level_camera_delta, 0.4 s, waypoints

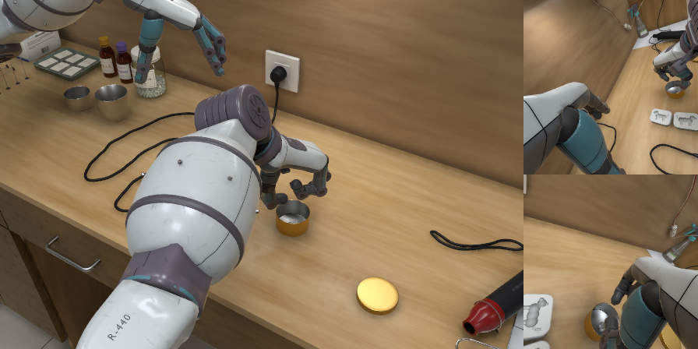R 56 630 661, -1 100 0, 93 0 38, 11, tips 24 36 133, 26 80 135, 9 54 93. L -152 468 843, 0 100 0, -97 0 -24, 119, tips 22 14 152, 30 -130 154, 6 -130 154. Camera 691, 0 65 76, 100 0 0

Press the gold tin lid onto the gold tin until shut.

R528500465500500500499t500500500i500500500m500500500 L500500500
